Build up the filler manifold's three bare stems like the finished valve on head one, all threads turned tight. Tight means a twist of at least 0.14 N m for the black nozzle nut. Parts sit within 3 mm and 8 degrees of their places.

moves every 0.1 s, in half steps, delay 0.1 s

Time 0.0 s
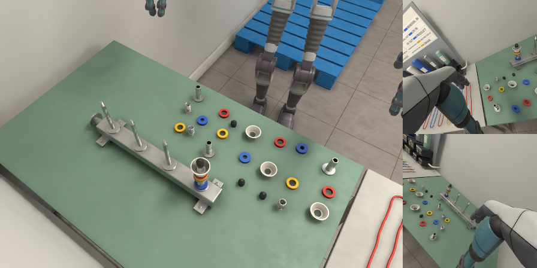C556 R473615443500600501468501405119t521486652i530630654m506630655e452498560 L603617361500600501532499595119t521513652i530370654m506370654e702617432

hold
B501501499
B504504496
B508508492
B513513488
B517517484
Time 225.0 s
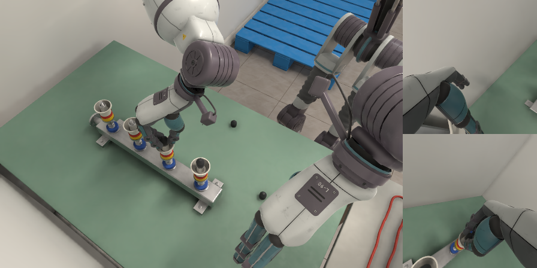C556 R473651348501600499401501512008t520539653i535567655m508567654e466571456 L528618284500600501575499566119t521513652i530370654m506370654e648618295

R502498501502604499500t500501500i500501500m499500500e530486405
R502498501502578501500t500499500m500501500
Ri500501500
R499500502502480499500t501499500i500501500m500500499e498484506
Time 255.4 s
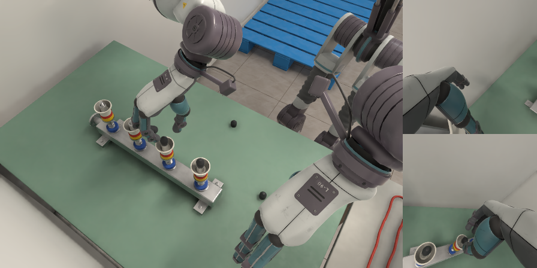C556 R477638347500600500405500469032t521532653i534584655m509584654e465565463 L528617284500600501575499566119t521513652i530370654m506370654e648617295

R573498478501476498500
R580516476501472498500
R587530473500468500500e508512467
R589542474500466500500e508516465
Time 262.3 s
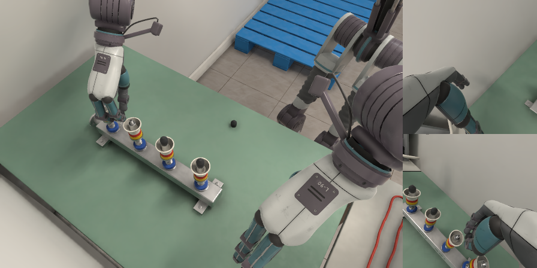C556 R445645365500600500467500406009t521541653i534571655m509570654e464559499 L528617284500600501575499566119t521513652i530370654m506370654e648618295

R523510492
R511516497
R502518499
R500516500e500500494
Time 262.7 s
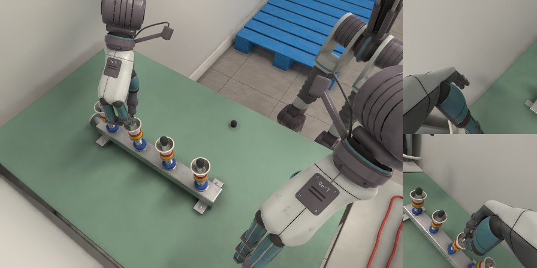C556 R451647363499600500467500406009t521541653i534571655m509570654e464560498 L528617284500600501575499566119t521513652i530370654m506370654e648618295

R500512500
R500506500
Rt501512497i499493498m500496499
Rt501510497i499494498m500497499
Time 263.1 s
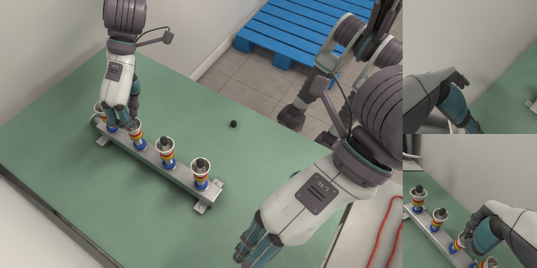C556 R451650363500600500467500406009t521541653i534571655m509570654e464561497 L528617284500600501575499566119t521513652i530370654m506370654e648617295

Rt502511497m500496499
Rt502512497i498493498m500495498
R500502500500504500500t502514496
R500502500501526498500e499516496
R500502500501552498500
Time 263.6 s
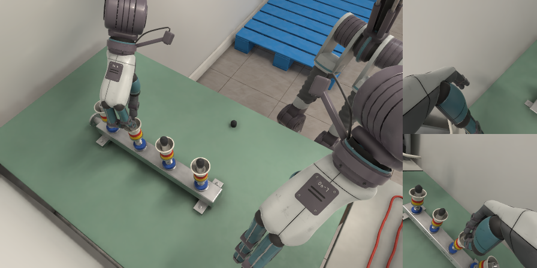C556 R451650363500600500464500407009t521541653i534571655m509570654e464561497 L528617284500600501575499566119t521513652i530370654m506370654e648617295

R500500500500568500500i498492497
R500500500499578502500
R500500500501588502500e495512444
R500500500502596501500
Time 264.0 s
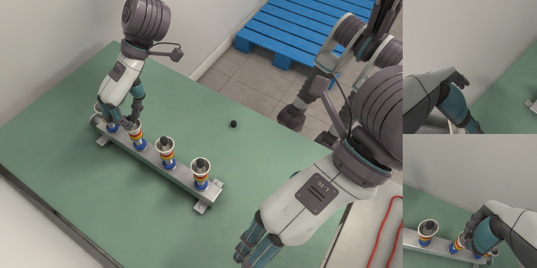C556 R451650363501600500422501437009t520541653i534571655m509570654e464565494 L528617284500600501575499566119t521513652i530370654m506370654e648618295

R500500500502602501500e498508406
R500500500501604502500
R500500500501606502500e507516392
R500500500504606501500
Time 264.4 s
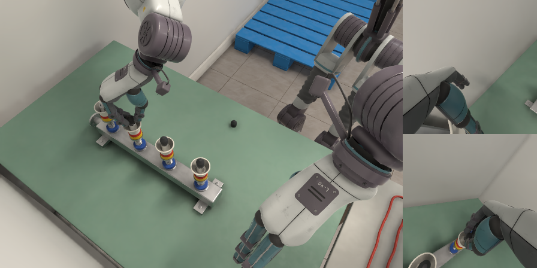C556 R451650363501600499400501507009t519541653i534570655m509570654e464568476 L528617284500600501575499566119t521513652i530370654m506370654e648617295

R500502500504606499500e516512394
R502502501504606499500t505514496e520472395
R502500501504606501500e524440397
R501500502504580501500e521448423
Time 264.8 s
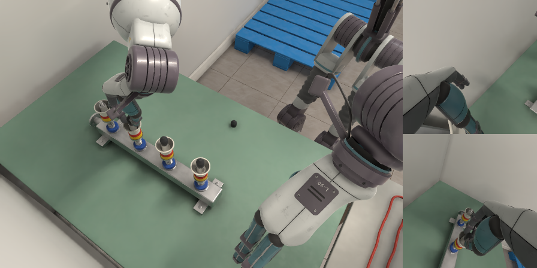C556 R451650363501600499434502575009t520541653i534571655m509570654e466568455 L528617284500600501575499566119t521513652i530370654m506370654e648617295

R499500502502536501500
R499500502502508499500
hold
Rt504513496
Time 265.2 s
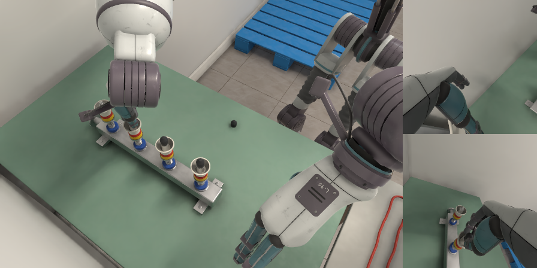C556 R451650363500600500456500590009t520541653i534571655m509569654e469562446 L528618284500600501575499566119t521513652i530370654m506370654e648618295

Rt502507498i499497499m500498499e500492500
R499500502t500501500i500501500m500501500e502484501
R499500502500498500500t500499500e502482501
R499500502498496499500i500501500m500501500e501480496
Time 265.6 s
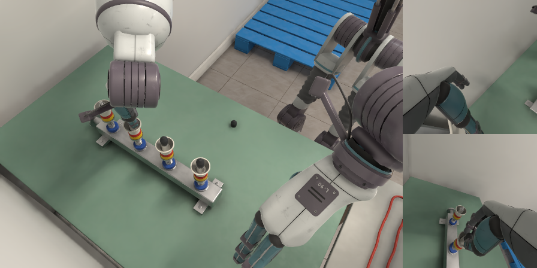C556 R451650363501600500456500590010t520540653i534571655m509570654e469560445 L528618284500600501575499566119t521513652i530370654m506370654e648618295

R498502501500470500500i500501500m500501500e497476512
R496498499499428502500t500499500i500502500m500502500
R498500499500400500500t500496500i500506500m500507500
R499498502500390500500t501495500i500507500m500510500
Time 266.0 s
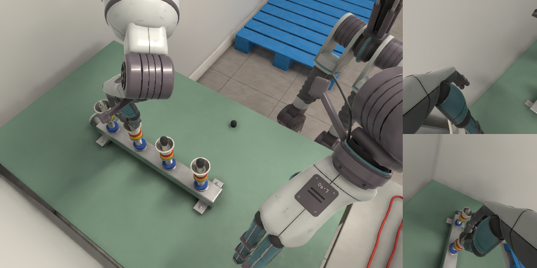C556 R450650363500600500428500569015t520538653i534573655m509572654e469555448 L528618283500600501575499566119t521513652i530370654m506370654e648618295

R499498502498388499500t501497500
R500498500498390499500t501500500m500503501e486478604
R500500500498390501500t500502500e490480605
R499498498498388501500t500502500m500499500
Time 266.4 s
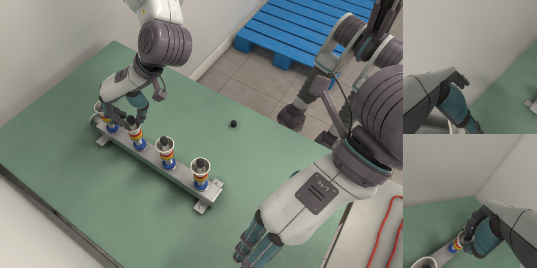C556 R450650364501600502400501505026t521534653i534580655m509581654e465551467 L528617284500600501575499566119t521513652i530370654m506370654e648618295

R500500500498394499500t500502500e498496599
R498496501496404499500
R500496500497414497500e504486557
R499504502499432498500
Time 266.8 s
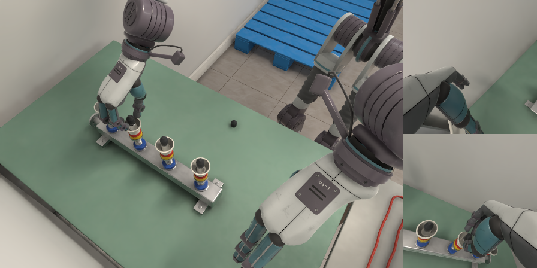C556 R451650363499600502431501428023t521537653i534580655m509580654e465548486 L528617284500600501575500566119t521513652i530370654m506370654e648617295

R499498498498448499500
R499498498498454499500e503482505
R498500499499454498500
R498498499499456498500
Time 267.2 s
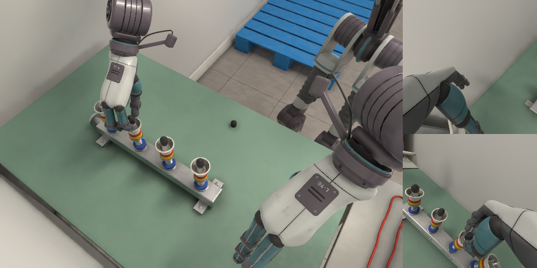C556 R451650363499600501465501406023t521537653i534580655m509580654e465545490 L528618284500600501575499566119t521513652i530370654m506370654e648618295

R499496498498458499500e497528512
R500500500501458498500e494562521
R499504502501458498500e493578523
R498500499498458499500e496576515
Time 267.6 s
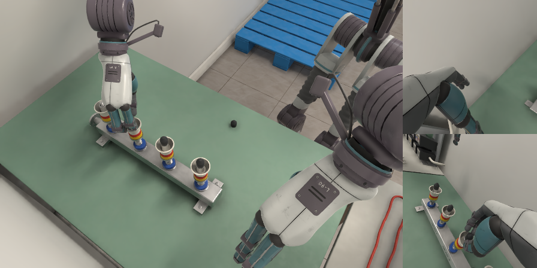C556 R451650363499600501496501400023t521537653i534580655m509580654e465550492 L528617284500600501575499566119t521513652i530370654m506370654e648617295

R500504500500456500500e496578507
R500498500500444500500e499586496
R502502501501434498500e500596477
R500500500501426498500t500501500i499497500m500498500e505594456
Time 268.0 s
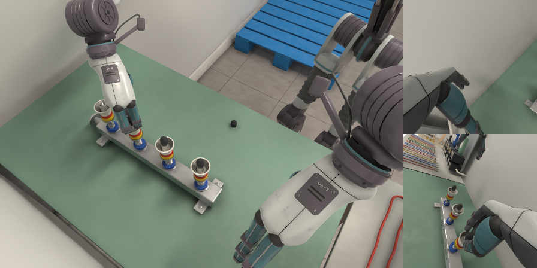C556 R451650363499600500534500406023t521537653i534580655m509580654e464567493 L528618284500600501575499566119t521513652i530370654m506370654e648618295

R500506500502412499500t500505500i499494500m500495500e507586425
R500502500502406501500i500494500
R502502499502436501500t500505500i500494500m500495500
Rt500501500i500494500m499500500
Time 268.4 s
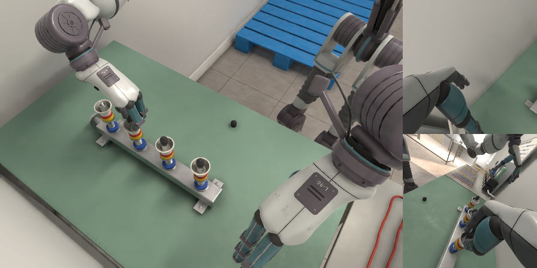C556 R451650363500600498582499443014t522540653i534574655m509575654e465583480 L528618284500600501575499566119t521513652i530370654m506370654e648617296

R500500500502496501500t500500499i500493500m500501500
Ri500493499
R500502500502500501500t500507498i499497498m500497499
R501502498502508501500t500510498i499497498m500495499
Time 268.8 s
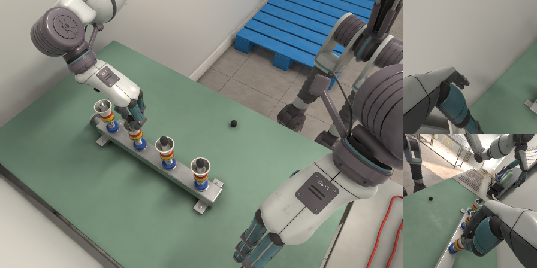C556 R451650363500600499585500447012t522539653i534568655m509576654e465584477 L528617284500600501575499566119t521513652i530370654m506370654e648617296

R499502498502542501500t500508499i499499499
R499500498500578500500t500509498i499497499e496484578
R499500498498588501500t500510497i499496498m499497498e496468584
R499500498498584501500t500511497i499494498m499496498e497448568
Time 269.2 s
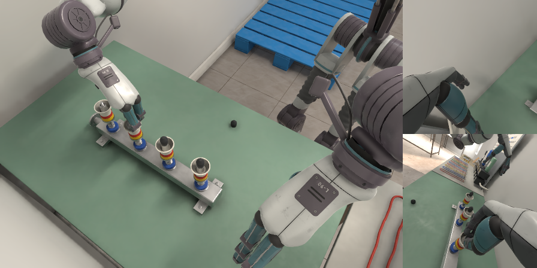C556 R451650363500600501559501419009t522542653i534569655m509574655e465582485 L528618284500600501575499566119t521513652i530370654m506370654e648617295

R497500495498576499500t500513496m499494497e497422547
R497500495496566499500i498493497e499424533
R497500497498556501500t500514496
R496500499498552501500i498494498
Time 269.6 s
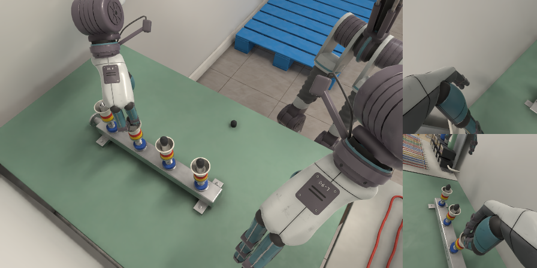C556 R451650363500600501510501400008t522542653i534568654m508572654e464568495 L528617284500600501575499566119t521513652i530370654m506370654e648617295

R494500498498552501500e501458504
R494500498499552502500
R496500499499552502500
R494500498499552502500e499498496
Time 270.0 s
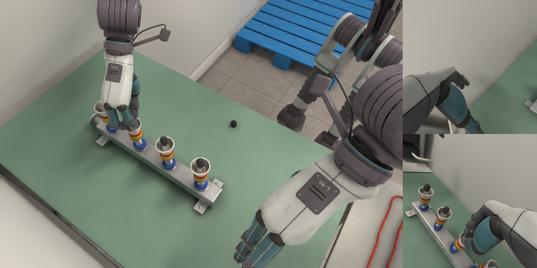C556 R452650363501600501472501404008t522542653i533568654m508573654e464561497 L528617284500600501575499566119t521513652i530370654m506370654e648617295

R494500500499554502500
R494500500501564502500
R494500500501574502500e496512463
R494500500501584502500
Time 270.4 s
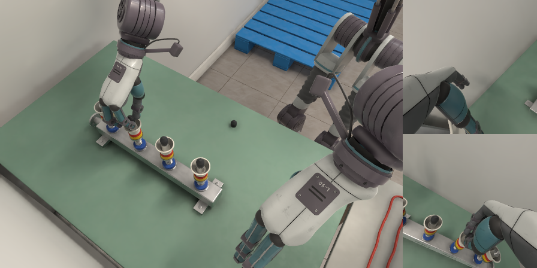C556 R451650363501600500433501425008t522542653i533569655m508573654e464562495 L528617284500600501575499566119t521513652i530370654m506370654e648617295

R494500500501596502500e497510426
R493500502501604502500e500508408
R495500503502606501500
R497502503504606501500e508518396
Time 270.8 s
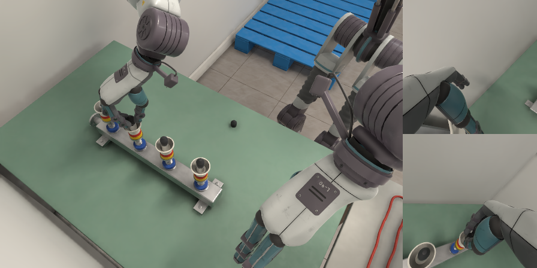C556 R451650363501600499401501487008t522542653i533568655m508573654e463564480 L528617284500600501575499566119t521513652i530370654m506370654e648617295

R496502505504606501500t499514496m500496499
R498502506504606501500t499508498i499496499m500498500e514526402
R500502506504606499500t500501500i500499500m500499500e517518405
R500502506504586499500t501500500i500501500m500501500
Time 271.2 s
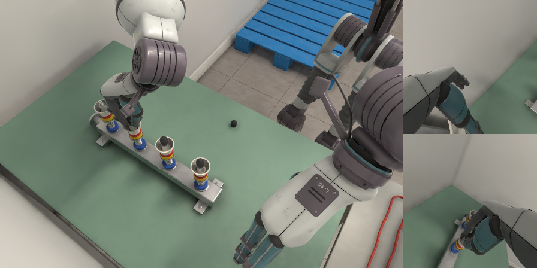C556 R451650363500600498421502561009t522541653i533568655m508573654e466569460 L528618283500600501575499566119t521513652i530370654m506370654e648617295

R503500505504544499500t500500499i500501500
R503502505504492499500t500500499i500502500m500502500
R501500502502438501500i500502500e490472533
R499498502500406500500t499497500i500505500m500505500
